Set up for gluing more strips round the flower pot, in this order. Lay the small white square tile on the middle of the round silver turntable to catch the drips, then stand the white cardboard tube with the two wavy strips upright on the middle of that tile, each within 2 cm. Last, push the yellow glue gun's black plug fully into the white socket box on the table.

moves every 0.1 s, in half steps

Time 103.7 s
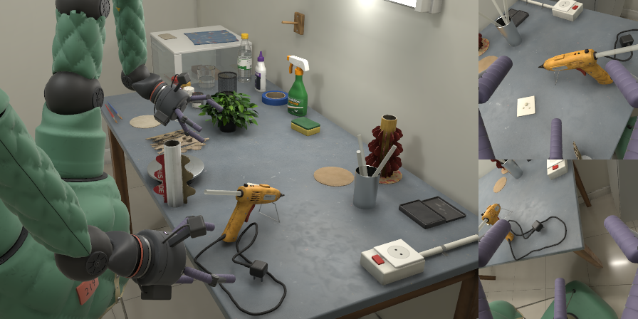C527 R491642432569548554562499422102e411534389 L483642571581544461471473408102e431530574

R498498498 L498496498500500500484
L502502502504502502500
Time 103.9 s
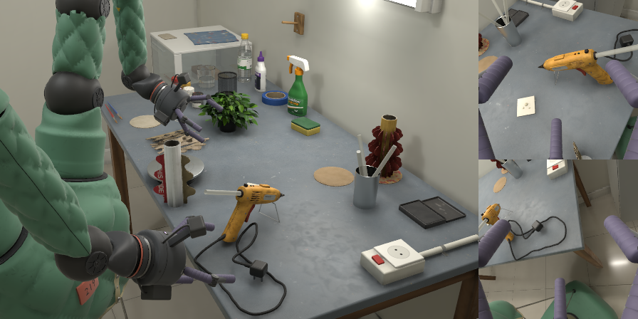C527 R491642432569548554562499422102e411534389 L483642571581544461471473408102e431530574

L511512507510504503500
L522528515519506508500
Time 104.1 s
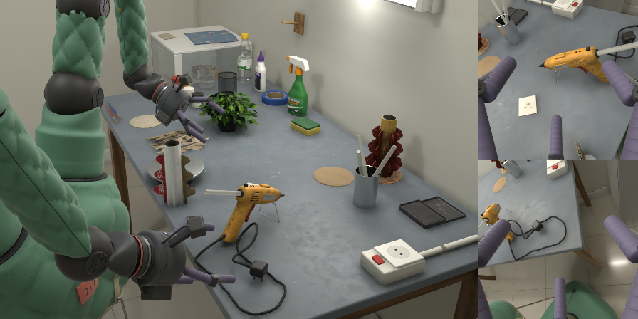C527 R491642431569548554562499422102e411534389 L484643572580546462470476408089e432531574

L533542524529510511500
L542552529536514514500
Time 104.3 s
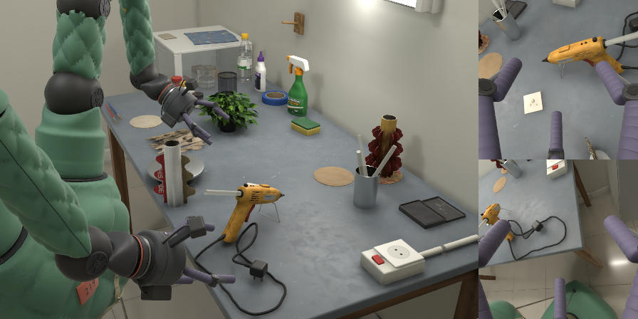C527 R491642431569549554562499422102e411534389 L487648574577552464467483407086e433531574

L546558531538516516500
L548560533540518517500
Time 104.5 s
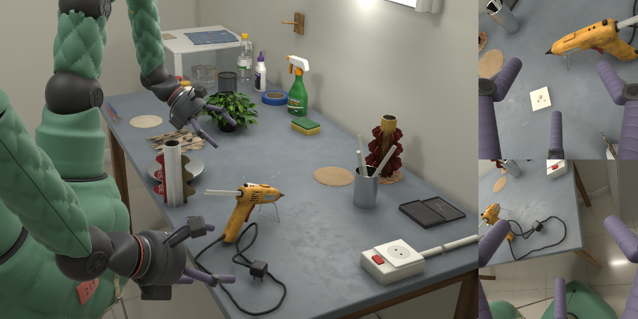C527 R491642431569549554562499422102e411534389 L491653577573560466463492407086e436533575

L550560534540520517500
L550560534539520520500
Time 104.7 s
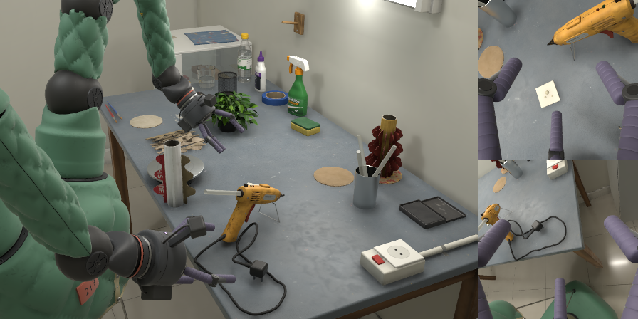C527 R491642431569549554562499422102e411534389 L495657579569565468459499409086e439534575

L550560534537522520500
L548560534537522520500
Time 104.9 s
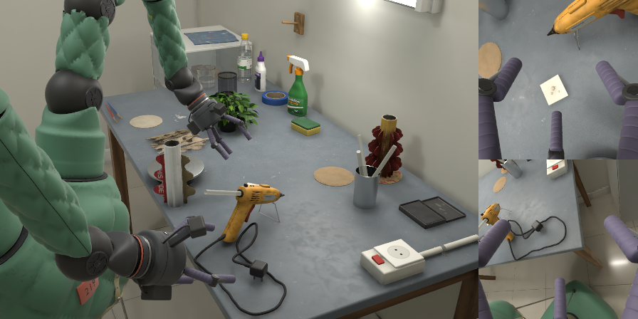C527 R491642431569549554562499422102e411534389 L499663582563572471453506412086e443536576

L548560534537524520500
L548560534535526522500
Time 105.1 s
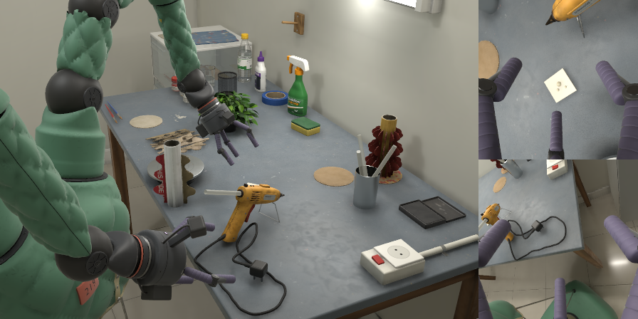C527 R491642431569549554562499422102e411534389 L505670586554580476444513418086e447539577

L550558534533528522500
L550558534531528522500
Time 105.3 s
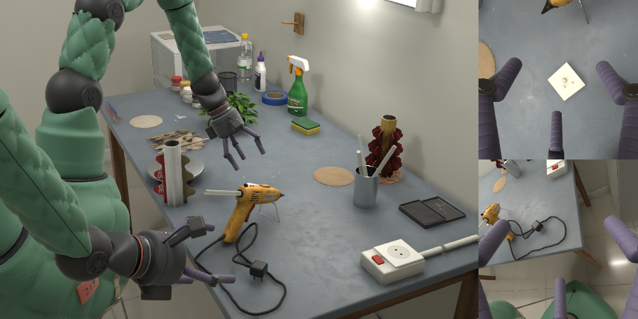C527 R491642431569549554562499422102e411534389 L509675589547586479436516424086e451542578

L548556533529526521500
L540548527524522519500
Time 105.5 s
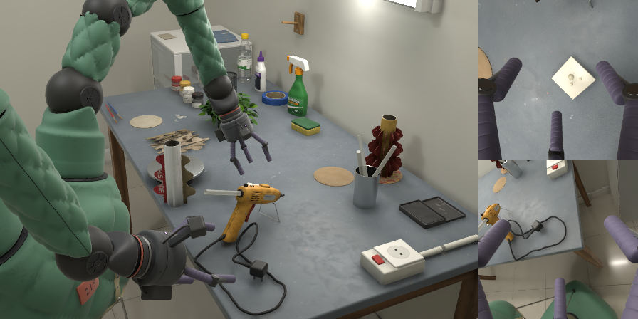C527 R491642432569549554562499422102e411534389 L514681592539590483430518431086e457546580

L531534522518518514500
L520520514511512509500
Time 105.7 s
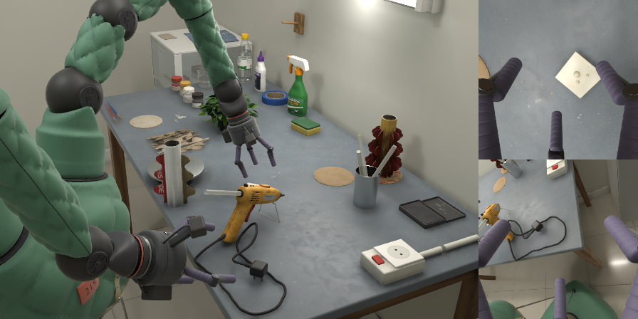C527 R491642432569549554562499422102e411534389 L516684594535593485425518436086e461549580

hold
hold
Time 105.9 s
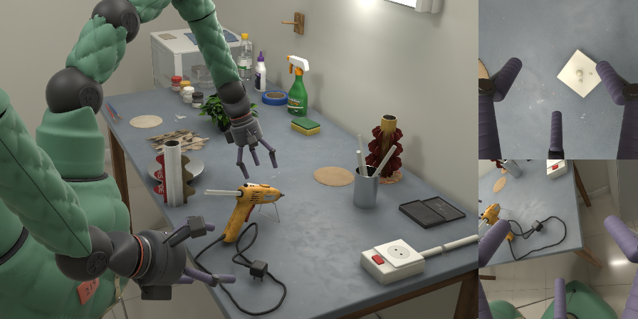C527 R491642431569549554562499422102e411534389 L517685594533593486424518437086e462550581

L498496500
hold
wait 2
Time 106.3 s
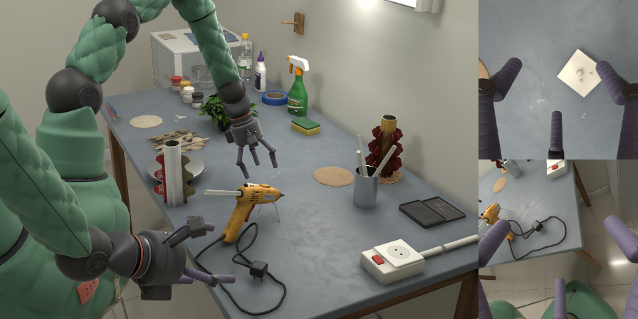C527 R491642431569549554562499422102e411534388 L517685595533593486424518437086e462550581

hold
L496494498
L496494497
hold
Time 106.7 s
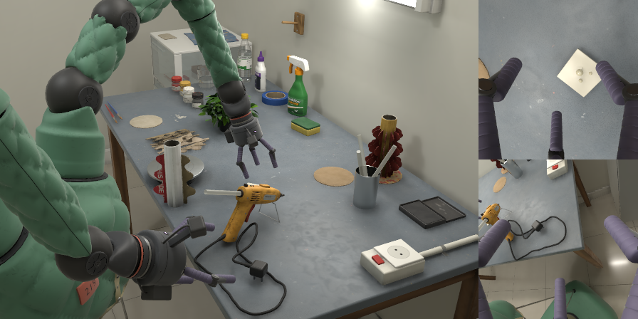C527 R491642431569549554562499422102e411534389 L517684594533593486424518437086e462550581

hold
hold
L498508500
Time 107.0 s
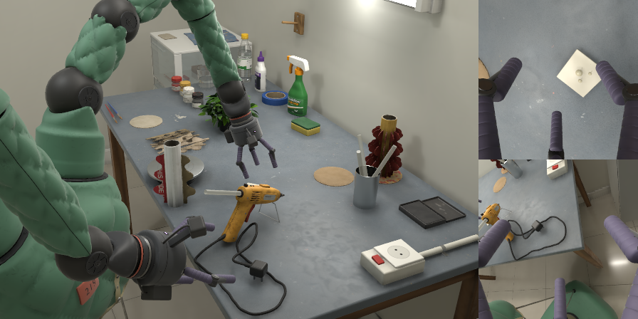C527 R491642431569549554562499422102e411534389 L517684594533593486424518437086e462550581

L498522500
L496542500
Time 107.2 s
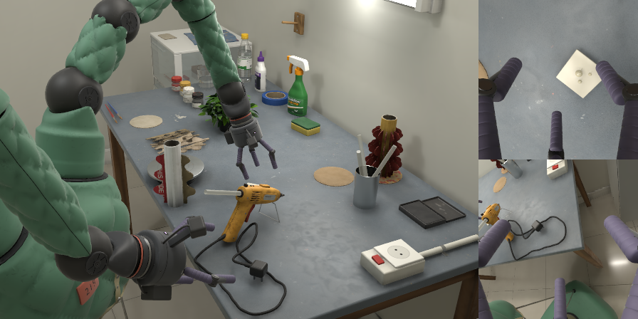C527 R491642431569549554562499422102e411534389 L517685594533593486424518437086e463551581

L496552498502500502500
L496554498
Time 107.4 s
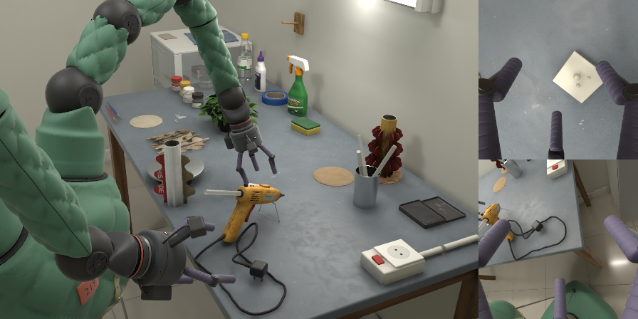C527 R491642431569549554562499422102e411534389 L517689594533593486424518437086e464555582

L498546498
L498538498
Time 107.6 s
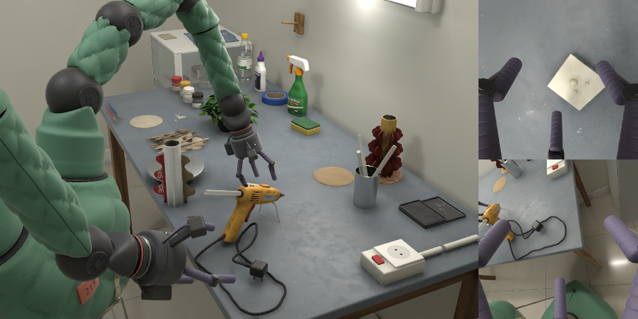C527 R491642432569549554562499422102e411534389 L517695594532594487424517438086e465559583

L498530500
L498518500
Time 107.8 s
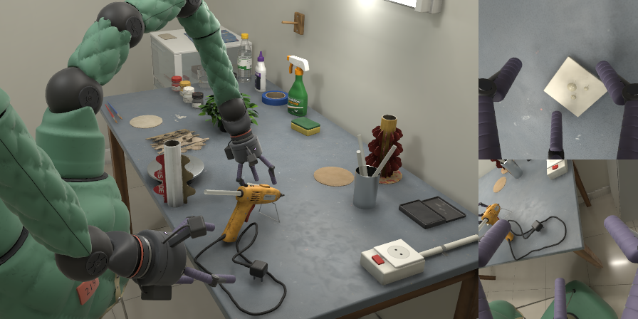C527 R491642431569549554562499422102e411534389 L517698594532594487424517438086e466561584

L498506500
hold
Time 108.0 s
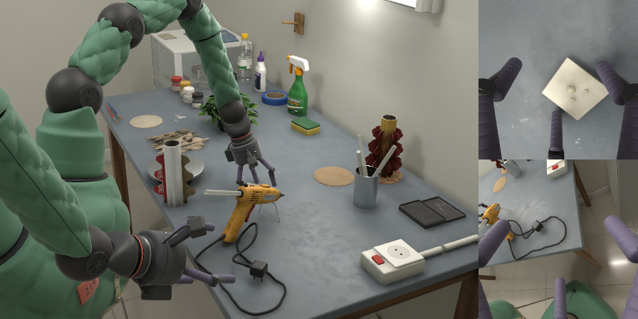C527 R491642432569549554562499422102e411534389 L517700594533594487424518438086e466562584

hold
hold
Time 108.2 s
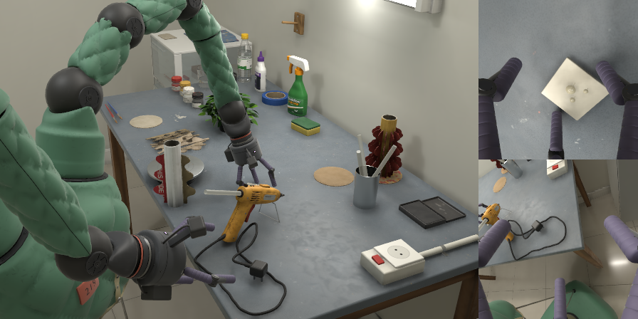C527 R491642431569549554562499422102e411534388 L517700594533594487424518437086e466562584

L498496498500500498460
L498496498500500498460
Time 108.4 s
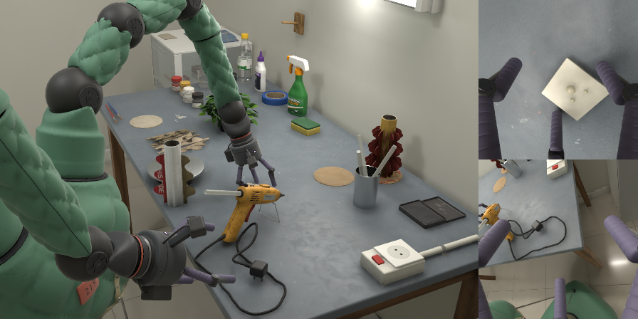C527 R491642431569549554562499422102e411534389 L517700594533594487424518438086e466562584

L498496500500500500460
L498496500
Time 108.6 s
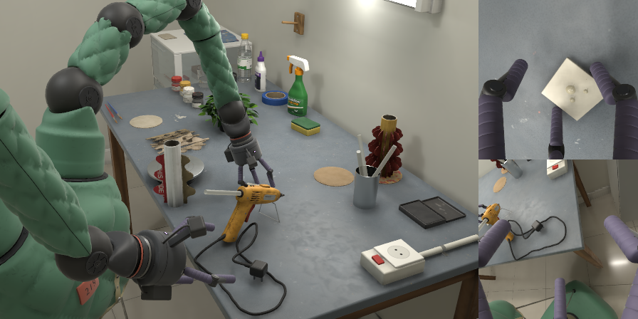C527 R491642431569549554562499422102e411534389 L517700594533593487424518437075e466562584

L498498500500500500460
L500500498500500500490
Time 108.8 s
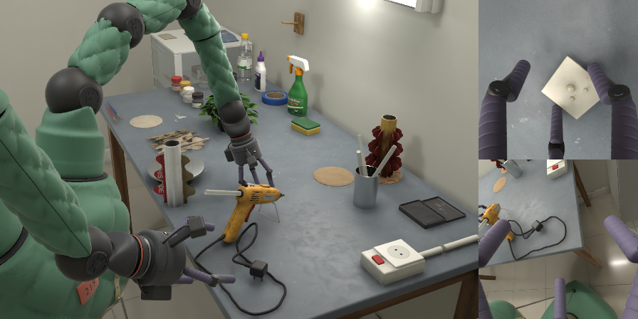C527 R491642431569549554562499422102e411534389 L517700594533594487424518437070e466562584

L498496498500500500490
L498484498500500500490
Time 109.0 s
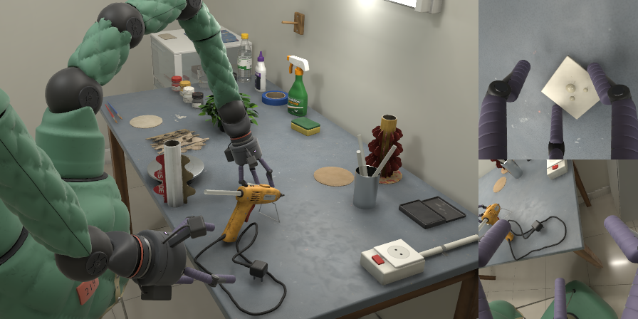C527 R491642432569549554562499422102e411534389 L517700594533594487424518437069e466562584

L498468498
L498446498
